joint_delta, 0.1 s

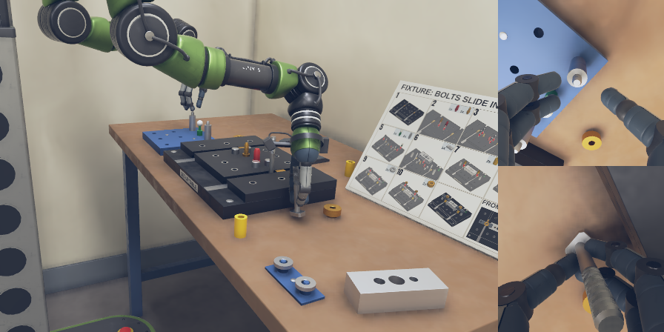R joints 4 2 78 -37 -96 -68, 433 -315 46, -1 0 -100, 43 90 -1, 0, tips 0 -8 144, 12 12 148, -12 1 143. L joints 14 -9 101 -16 -55 -155, 449 340 110, 0 0 -100, 83 56 0, 36, tips 0 27 146, 12 -26 147, -12 -26 147. Torso joints 795. Base. Camera -77 -1020 413, 45 83 -33, 88 -46 5

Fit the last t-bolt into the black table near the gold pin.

R501494530498482485500t500510496i500485494m500498499 L500500500500500500501t500500500i500500500m500500500 B500500500
